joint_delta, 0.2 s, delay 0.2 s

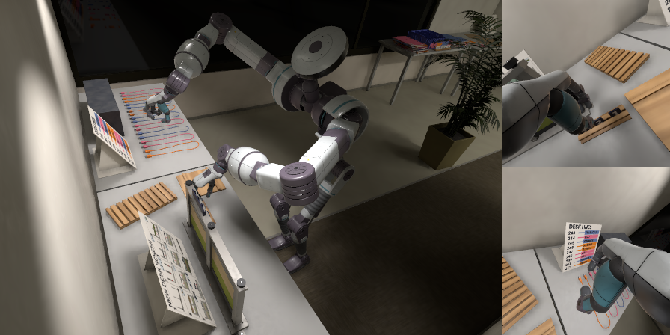R joints -22 134 45 107 -103 80 -71, 757 -328 355, 0 0 -100, 61 -79 0, 24, tips 24 27 134, 25 89 135, 9 54 92. L joints 120 34 -114 120 42 -72 100, 658 18 118, -1 0 -100, -100 1 1, 19, tips 22 -38 153, 34 -77 155, 9 -78 155. Torso joints 440. Base. Camera 1017 1007 1150, -41 -66 -63, -88 46 8

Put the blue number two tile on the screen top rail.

R501500500499501501499501t500500500i500500500m500500500 L484497493493477506509501t500500500i500500500m500500500 T499 B500500500
